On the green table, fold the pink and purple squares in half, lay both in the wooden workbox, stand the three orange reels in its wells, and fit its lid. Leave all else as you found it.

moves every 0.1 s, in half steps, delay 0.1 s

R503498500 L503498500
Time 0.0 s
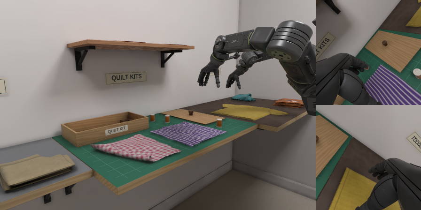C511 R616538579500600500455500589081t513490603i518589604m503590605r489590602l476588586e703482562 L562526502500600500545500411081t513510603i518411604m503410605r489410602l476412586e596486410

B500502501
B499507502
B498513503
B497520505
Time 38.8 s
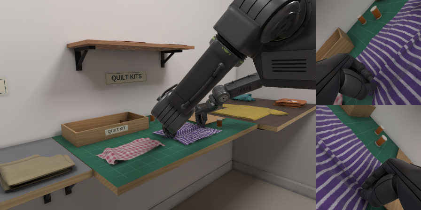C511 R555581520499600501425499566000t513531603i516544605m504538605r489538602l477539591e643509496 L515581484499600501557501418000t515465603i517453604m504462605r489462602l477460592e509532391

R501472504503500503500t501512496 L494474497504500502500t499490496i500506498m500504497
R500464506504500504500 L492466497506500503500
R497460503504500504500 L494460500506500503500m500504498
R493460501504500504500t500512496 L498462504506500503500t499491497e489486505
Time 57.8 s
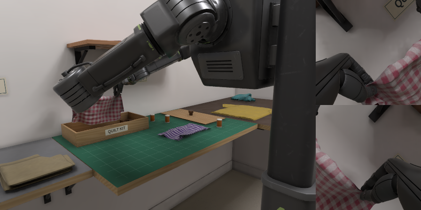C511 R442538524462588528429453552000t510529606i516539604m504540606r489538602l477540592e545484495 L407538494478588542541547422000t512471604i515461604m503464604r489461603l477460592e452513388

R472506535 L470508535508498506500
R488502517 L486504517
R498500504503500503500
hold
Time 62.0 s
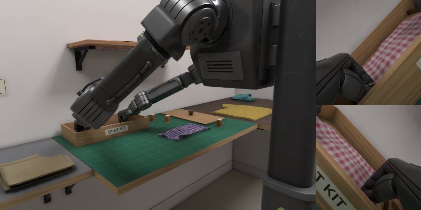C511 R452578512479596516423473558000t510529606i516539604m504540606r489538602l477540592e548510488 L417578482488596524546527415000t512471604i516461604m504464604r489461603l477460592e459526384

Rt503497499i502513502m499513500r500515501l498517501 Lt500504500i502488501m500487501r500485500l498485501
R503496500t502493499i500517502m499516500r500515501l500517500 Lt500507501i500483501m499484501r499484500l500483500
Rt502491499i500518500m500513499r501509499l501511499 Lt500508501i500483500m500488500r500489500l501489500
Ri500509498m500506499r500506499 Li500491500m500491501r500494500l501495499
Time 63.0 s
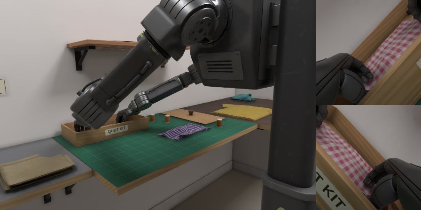C511 R452578513479596516423473558023t512522605i518557605m503557605r489557602l477558592e548509488 L417578482488596524546527415022t513478604i518443606m503444605r489443602l477441592e459526384

R501474499t500494500i500506500m500506500 L501472501t500508500i500494500
R501448501499500499500 L501448501499500499500t500506500
R506430503i500502500m500502500r500502500e508454531 L504430502t500502500
R521424502499500496500 L521424502496502498500
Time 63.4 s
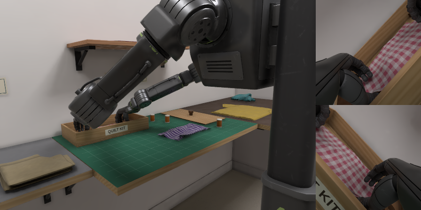C511 R452572513479597516423474558034t512517605i518563605m503563605r489562602l477564592e550505492 L416572482488597523546526415034t513485604i518438606m503438605r489437602l477436592e457524382

R542434501497498494500 L541432502496500498500
R572454500494498494500 L572454500494500497500e497502489
R598474501494500494500 L599474499494500497500e506514489
R616488500494500494500 L616490497492500497500
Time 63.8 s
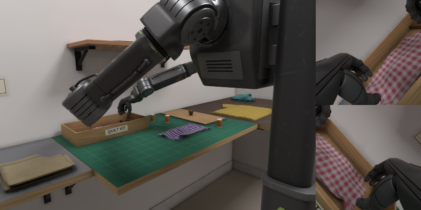C511 R460561513482597514422477558034t512516605i518563605m503563605r489563602l477564592e560498502 L425562483489597520546523414034t513484604i518437606m503438605r489437602l477436592e456524379

R627498497496500493500 L623496495493500496500
R630500497495498491500e607484539 L626498496493500496500
R630502497495498491500e608478532 L627500497493500496500
R630502497493498493500 L627500497492500494500
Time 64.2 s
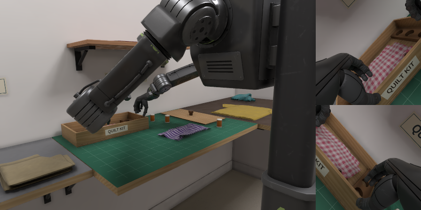C511 R482560513485598511421482558034t512516605i518563605m503563605r489563602l477564592e580495510 L447561482491598516547518414034t513484604i518437606m503438605r489437602l477436592e461529379

R630502497493500493500 L626500496492500494500
R630500497495500491500 L626498496492500494500
R627500497495500491500 L623498495493500496500
R615500495495498491500 L609498495494498497500
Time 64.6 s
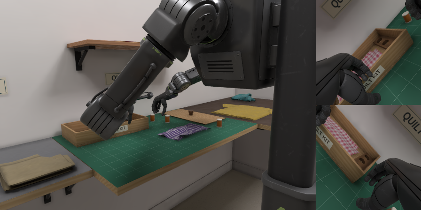C511 R506561512489599508420487558034t512516605i518563605m503563605r489563602l477564592e601492511 L470561481494599511548513413034t513484604i518437606m503438605r489437602l477436592e468535383

R598502495e584478492 L593500496494500497500e525508532
R588502496496498493500 L589496500e461448552
R593500496496500493500 L595496501496502496500e408372589
R605500496496500493500 L599500494493500496500e408328618
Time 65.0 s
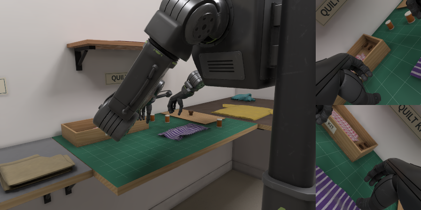C511 R524561512493600505419491558034t512516605i518563605m503563605r489563602l477564592e617488509 L489560481496599509548510413034t513484604i518437606m503438605r489437602l477436592e464527392

R615502495494500494500 L602508488489498494500e453328633
R620508495494500494500 L608510488489496494500e506356633
R617516495494500494500 L606514489490498496500e541396618
R609522495496498493500 L599520491492498497500e560434597
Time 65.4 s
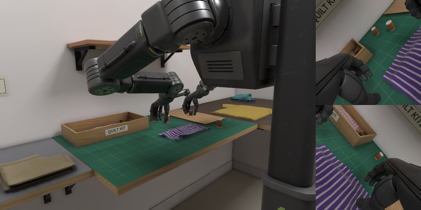C511 R548562511497600502419496558034t512516605i518563605m503563605r489563602l477564592e635484501 L511562480499600504549504413034t513484604i518437606m503438605r489437602l477436592e462501416

R585524496496498493500 L579522493e559460573
R558520497 L557520496494500497500e547470552
R531512498 L531512498e530480532
R513506496 L514504497499500499500
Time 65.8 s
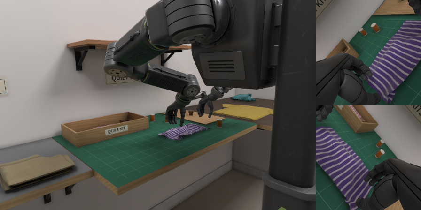C511 R560566511500600500418500558034t512516605i518563605m503563605r489563602l477564592e644482495 L523566479500600500549501413034t513484604i518437606m503438605r489437602l477436592e471495427

L503500497
hold
hold
hold
hold
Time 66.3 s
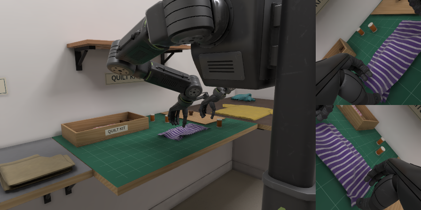C511 R561566511500600500418500558034t512516605i518563605m503563605r489563602l477564592e644482495 L524566479500600500549500413034t513484604i518437606m503438605r489437602l477436592e471495427

R497498497
L497500497
R497498497
hold
hold
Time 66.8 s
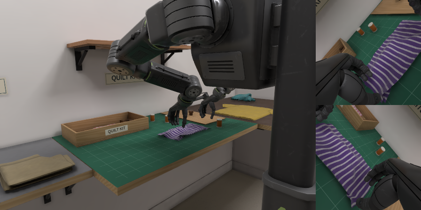C511 R561566511500600500418500558034t512516605i518563605m503563605r489563602l477564592e644483495 L523567479500600500549500413034t513484604i518437606m503438605r489437602l477436592e471495427

R500508497 L500508497
R497520497 L497520497
R496538498501500501500 L497538497503500500500
R496552498503500503500 L496552498504500502500
R496556498 L496556498e514530497
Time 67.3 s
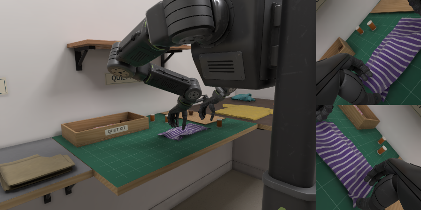C511 R560571511500600500418499558034t512516605i518563605m503563605r489563602l477564592e641485497 L523571479500600501549501413034t513484604i518437606m503438605r489437602l477436592e472499426

R497552497 L496550498
R497538497501500501500 L499538499
R500526497 L499526496501500501500
R500516497 L502514496
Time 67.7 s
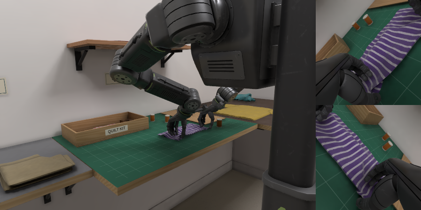C511 R560580511498600501418498558034t512516605i518563605m503563605r489563602l477564592e637489499 L522580479499600502549502413034t513484604i518437606m503438605r489437602l477436592e474503426

R500510497 L500508497
hold
hold
hold
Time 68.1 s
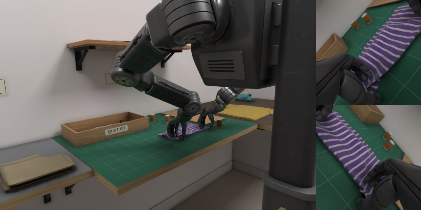C511 R560581511498600501418498558034t512516604i518563605m503563605r489563602l477564592e636489500 L523581479499600502549503413034t512484604i518437606m503438605r489437602l477436592e475504426

R496504501t501505500i500495500m500495500r500495500l500496500 L497504503t500495500i500506500m500505500r501506500l500506500
R493504504 L494504506
R490504507i500495500m500495500r500495500l500496500 L493504510i500506500m500505500r500506500l500505500
R489504508i500495500m500495500r500495500l500496500 L491504511i500507500m500505500r500506500l500505500
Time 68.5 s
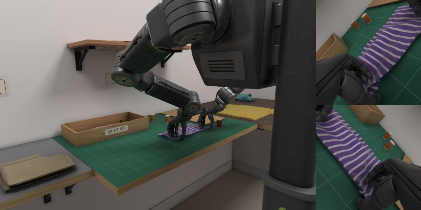C511 R559581511498600501418498558032t511514605i518559605m503559605r489559602l477561592e636489500 L522581480499600502549502413032t512486605i518441606m503442605r490442603l477441592e475504426

R489506508i500495500m500495500r500495500l500495500 L490504513i500506500m500505500r500506500l500505500
R489506508t501506500i500495500m500495500r500495500l500495500 L491504511i500506500m500505500r500506500l500505500e499508496
R490506507t501504500i500495500m500495500r500495500l500494500 L493504510t501493500i500506500m500505500r500506500l500505500e497516491
R491504505i500495500m500495500r500495500l500494500 L493504507t501492500i500506500m500505500r500506500l500505500e499518490
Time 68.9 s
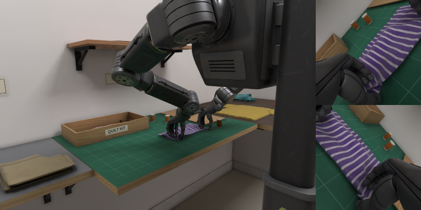C511 R557581512499600501418498558028t512512605i518552605m503552605r489553602l476555592e634490501 L521581482499600502549502413024t512485605i518449606m503448605r490449603l476446592e474505425

Ri500495500m500495500r500495500l500494500 Lt501492500i500506500m500505500r500506499l500505500e499512493
Ri500495500m500495500r500495500l501494500 Lt501489499i500506500m500505500r500506499l501505500
R499502501i500495500m500495500r500495500l501494500 L497502500t500488499i500507499m500505500r500506500l501505500
R499500501i500495500m500495500r500495500l500494500 L497500500t500488499i500507498m500505500l500505500
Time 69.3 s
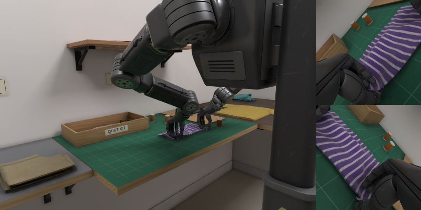C511 R556581513498600501418498558024t512510605i518547606m503546605r489547602l477548592e634490501 L521581482499600502549502413015t512482605i518455606m503454605r490456602l477453592e474506424

Ri500494499m500495500r500495500l500494500 Lt500489499i500506498m500505500r500505500l500505500
Ri500494498m500495500r500494500l500495499 Lt500490499m500505500l500505500
Rt500509499i500498499m500500499 Lt500492500m500505500
Rt501518497i499495499m500498499 Lt500492500
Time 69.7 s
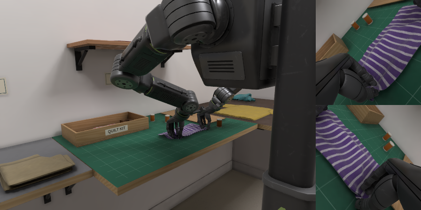C511 R556581513498600501418498558014t513513605i518540604m503540605r489540603l477541592e634490501 L520581483499600502549502413000t512473605i518461604m503459606r489462602l477459592e474506424

R500500497t502527494i499492497m501496498 Lt500491499
Rt503527491i499489495m501494497 Lt501493499
Rt502521492i499489495m501494497 Lt502484494i499507497m501505497
R501496499t501519493i499490495m500494498 L497500497t503476490i498511495m501507496
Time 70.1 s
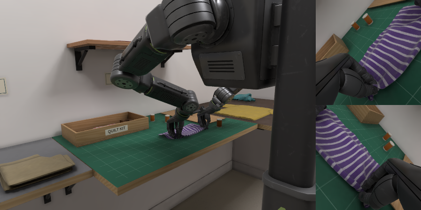C511 R556581513498600501418498558000t513527604i517539604m504539604r489538602l477540591e634490501 L521581483499600502549502413000t512471606i518460605m503460606r489462602l477460592e474506424

R501490501t501517494 L496494496t503475490i498512495
R501482504t501517494 L492484497t502476491
R500472508501500501500t501517495i499491496 L489472497t503477491i498510495
R498466510t501516495i499491496 L489464500503500500500t503478492
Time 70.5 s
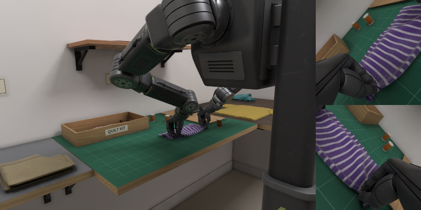C511 R557579514498600501418498558000t514528604i518539604m504537604r489538602l477540591e635488500 L519579483499600502549503413000t512470606i518460605m504461606r489462602l477460592e472504424

R494464508503500503500 L490464504
R489468503m500497499 L494466511504500502500t502480492i496508496
R484472501i496492496 L500472514
R484478498501500501500 L503480511t502481493
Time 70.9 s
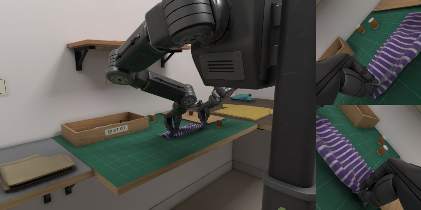C511 R555573516497600502418496558000t513529604i520538604m503536604r489538602l477540591e637486500 L518573485498600504549504413000t512468605i519461604m504460606r489462602l477460592e471501424

L501488507
hold
hold
hold
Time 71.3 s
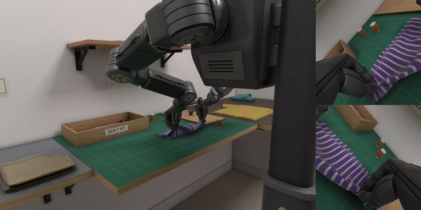C511 R554571516496600503418495557000t512529604i518538604m503535604r489538602l477540591e637486500 L518571486498600504549505413000t512468605i519461605m504460606r489462602l477460592e471501425

R496488504501500501500 L494488503501500501500
R487474512503500503500t502514496 L488474511506500503500e496480504
R475450524504500507500 L475450524508500506500e489462505
R465430536507500510500 L465430536511500506500
R457412547510500513500t502514495 L455414546513500507500
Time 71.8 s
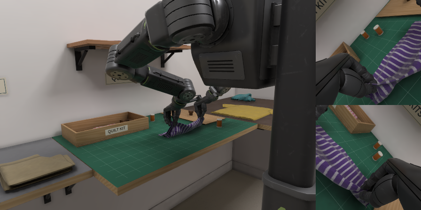C511 R551566519493600504418492557000t512529604i518539604m503535604r489538602l477540591e637484500 L515565489496600508549509413000t512468605i519461605m504460606r489462602l477460592e469495425

R451404553512500516500 L451404550517500509500
R447402554514500517500e487478510 L445404553518500510500m500506497e480444497
R442406550512500519500 L441408551520500512500e480444494
R431420538512500519500 L430422540518500510500e473452484
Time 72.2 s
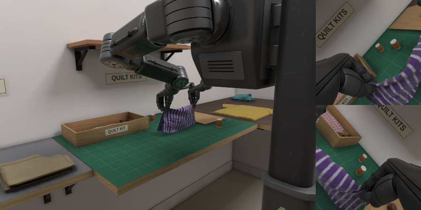C511 R540547530482598512420479556000t512529604i518538604m503535604r489538602l477540591e635481502 L505547500489598519548522415000t511468605i519461605m503460606r489462602l477460592e465485424

R418440521511500514500 L418438521517500509500e462464470
R401462498508502511500 L401460495513500507500e449478449
R387476478507502507500 L389478477510500504500e442482437
R380488465506502506500e396512539 L380490465507502504500e438486421
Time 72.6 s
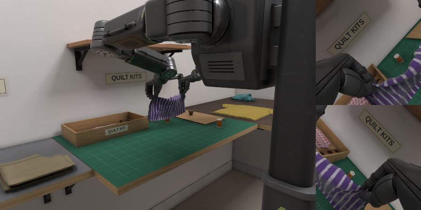C511 R525539533476595517422470555000t512529604i518538604m503535604r489538602l477540591e624481508 L490538503485595526547530417000t511468605i519461604m503460606r489462602l477460592e456480416

R378492459506502506500e388516533 L379494461506502503500e444490418
R379494458e382516524 L378494459506500503500e448490417
R379494458503500506500e379518516 L379498458506500503500e455492418
R379496458503500506500e380518507 L378496459e461492419
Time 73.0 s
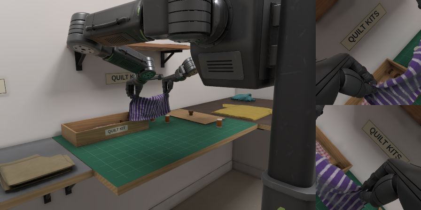C511 R503537527473594520424467555000t512529604i518538604m503535604r489538602l477540591e603484513 L468537497484594530546534418000t511468605i519461604m503460606r489462602l477460592e447478401

R378494459504500507500e377518499 L376496458503500503500e468494420
R378494459506502506500e377516490 L376494458506500503500e476496426
R379494461e376516480 L379494458506502503500e479496432
R379494461504502504500e382514472 L378494459506502503500e484496437
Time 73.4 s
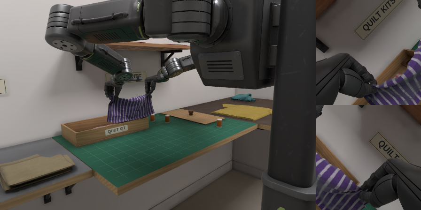C511 R480537520470593522425463555000t512529604i518538604m503535604r489538602l477540591e580486512 L445537489482593533545537419000t511468605i519461604m503460606r489462602l477460592e441477387

R382494464504502504500e381516462 L381496462506500503500e488498450
R386496476504500507500e389516457 L386496476506500503500e494504470
R393498495505500509500e402514453 L393498495507500504500e499510493
R405500525508500511500e416516453 L405500525510500507500
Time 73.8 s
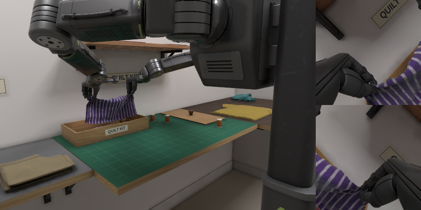C511 R458536514468592524426460555000t512529604i518538604m503535604r489538602l477540591e560489504 L423536484481591536543540419000t511468605i519461604m503460606r489462602l477460592e440477380

R417502552510500513500e427516453 L416502551513500507500
R428504569510500513500 L426502568514500509500
R439502572510500513500 L439502569513500507500
R456502559508500511500 L456502556511498506500
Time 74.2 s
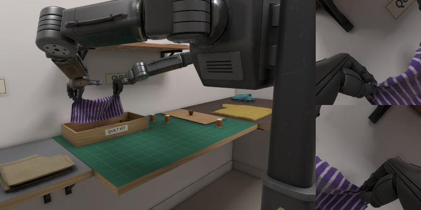C511 R441537523462588528429453553000t512528604i518538604m503535604r489538602l477540591e547492496 L406537493478588542541548422000t511468605i519461604m503460606r489462602l477460592e442483390

R475500541 L474500539508498506500
R491498522504500504500 L490498521
hold
L504498502
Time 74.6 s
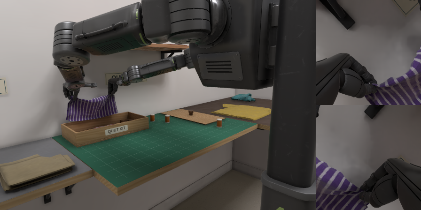C511 R436537530459586531431448551000t512528604i518538604m503535604r489538602l477540591e543493491 L401537500475585546540552425000t511468605i519461604m503460606r489462602l477460592e445487396

hold
hold
hold
hold
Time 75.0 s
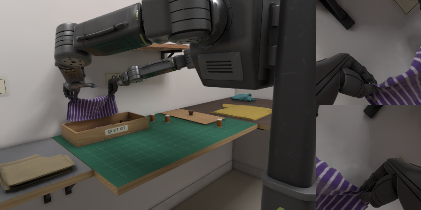C511 R436537530458585531431448551000t512528604i518538604m503535604r489538602l477540591e543493491 L401537500475585546540552425000t511468605i519461604m503460606r489462602l477460592e445487396

R506498500 L506496500
R508498500
L506496500
hold
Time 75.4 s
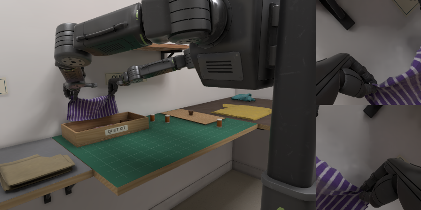C511 R436537531458585531431448551000t512528604i518538604m503535604r489538602l477540591e543493491 L401537500475585546540552425000t511468605i519461604m503460606r489462602l477460592e445487396

hold
L504498499
hold
R506496497 L506496497
R509494495 L509494495499500499500
R513490488499500499500 L513488488
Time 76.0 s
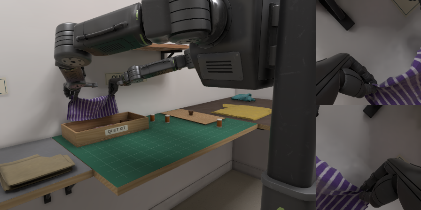C511 R437537530458585531431448551000t512528604i518538604m503535604r489538602l477540591e544493492 L401537500475585546540552425000t511468605i519461604m503460606r489462602l477460592e445486395

R520486481496500496500 L520486481497500497500
R526484472494500494500 L525486474494500497500
R529488469494500494500 L529490469493502496500
R527494471496500493500e515488516 L527496471493502496500
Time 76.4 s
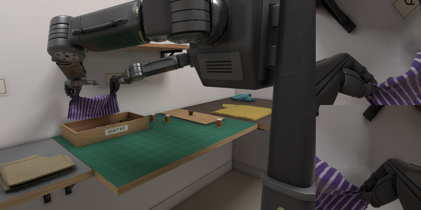C511 R440535526461587529430451552000t512528604i518538604m503535604r489538602l477540591e548491496 L405535496477587544541549423000t511468605i519461604m503460606r489462602l477460592e443482391

R523500478e510490510 L522500476493500496500
R514500486 L514500486
R507500493499500499500
hold
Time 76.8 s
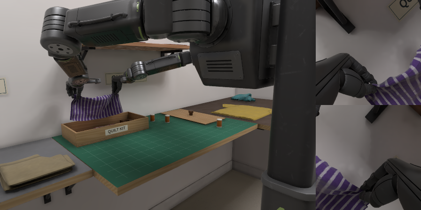C511 R443535523463589528429454553000t512529604i518538604m503535604r489538602l477540591e550490498 L408535493479589541542546422000t511468605i519461604m503460606r489462602l477460592e442479388

hold
R504498499
hold
hold
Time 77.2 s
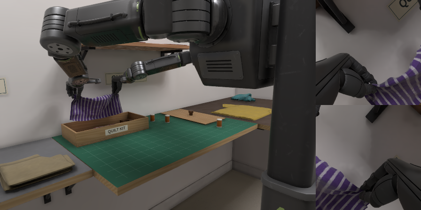C511 R443535523463589528429454553000t512529604i518538604m503535604r489538602l477540591e550490498 L408535493479589541542546422000t511468605i519461604m503460606r489462602l477460592e442479388

hold
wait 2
R501504501 L501504501
R497514506501500501500 L497512506501500501500
R493528513503500503500 L491526511503500503500
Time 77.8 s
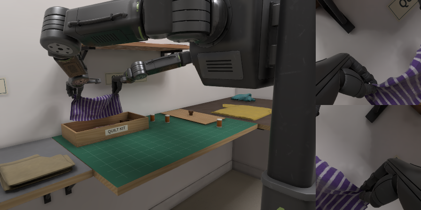C511 R443536523463589528429454553000t512529604i518538604m503535604r489538602l477540591e550490497 L407536493479589541542546422000t511468605i519461604m503460606r489462602l477460592e442480389

R487540518503500506500 L485538520506500503500
R483546525504500507500 L481548524507500504500
R478552526 L480552525507500504500
R485554520 L485554520
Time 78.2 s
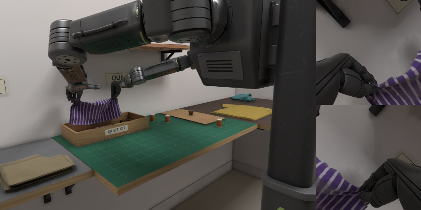C511 R439543527461587529430451552000t512529604i518538604m503535604r489538602l477540591e545497491 L404543497477587544541549423000t511468605i519461604m503460606r489462602l477460592e445491394

R496556507 L494558508501500501500
R511560492499500499500 L510562490496500498500
R525564476497500494500 L522566476492500497500
R532564467495500491500 L532564467490500496500
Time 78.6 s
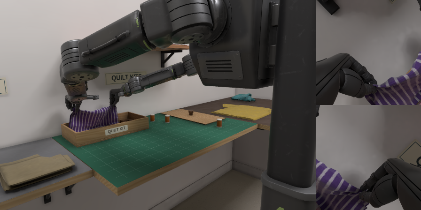C511 R438554528461587529430451552000t512528604i518538604m503535604r489538602l477540591e542503486 L403554498477587543541549423000t511468605i519461604m503460606r489462602l477460592e448499396

R535564461493500490500e514522503 L535562464489500494500
R536558463490500487500 L535556464487500493500e496502490
R533548462490500487500 L535550464485500493500e494492494
R535540464489500486500 L532542464485500493500e493484496
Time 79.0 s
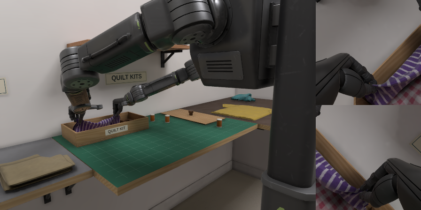C511 R444566522467591525427459554000t512529604i518538604m503535604r489538602l477540591e545506487 L409566492481591537543542420000t511468605i519461604m503460606r489462602l477460592e448501393

R533536465489500486500 L532536464485500493500e493484498
R532534467489500486500 L530532465485500493500e494484500
R529530469490500487500 L529528469486500491500
R523522475493500490500 L523522478489500494500
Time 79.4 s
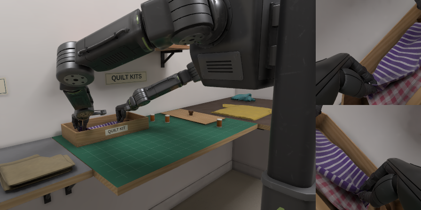C511 R450573515475595519424469557000t512529604i518539604m503535604r489538602l477540591e548507489 L414573485485595528544532416000t511468605i519461604m503460606r489462602l477460592e446498391

R516514482494500494500 L516516485492500497500
R510506490 L510506490496500498500
R506502497499500499500
L503498497499500499500
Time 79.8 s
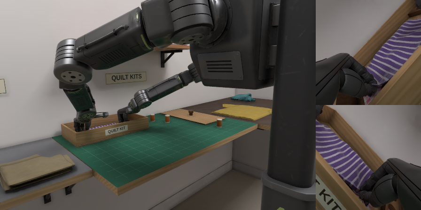C511 R452576513479596516423473558000t512529604i518539604m503535604r489538602l477540591e548508489 L417576482487596524545527415000t511468605i519461605m503460606r489462602l477460592e446498391

hold
hold
hold
Rm501499499 Lt503482493r500499500
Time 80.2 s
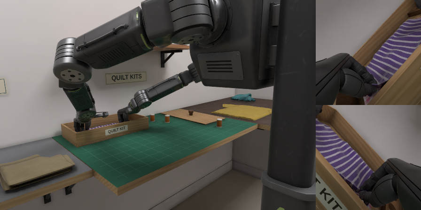C511 R452576513479596516423473558000t512529604i518539604m503535604r489538602l477540591e548508489 L417576482488596523545526415000t511468605i519461605m503460606r489462602l477460592e446497391

Rt501509497i499498499m500504500r500504500l499504501 Lt502488495i498503498m500501498r499495501l499496501
Rt501500499i500509501m500514502r500509500l499512501 Lt502500498i500491501m500490500r499489501l498490501
Rt500494500i500515501m500517502r500516500l499515501 Lt502509500i499487501m500486500r500483500l499481501
Rt501492501i500517501m501513500r500512500l500512500 Lt502511500i500484500m501488499l501487499
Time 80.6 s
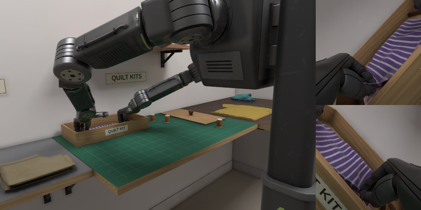C511 R452576513479596516423473558005t513528603i518545605m503547606r489547602l476550592e548508489 L417576482488596523545526415004t512469604i518454605m503452606r489452603l475450593e446497391

Ri500512500m500510499r501508500 Lm500491499r501491499l501492499
Rr500505500l501505499 Li500495500l501497499
Rt500499500 Lt500501500
Rr500502500
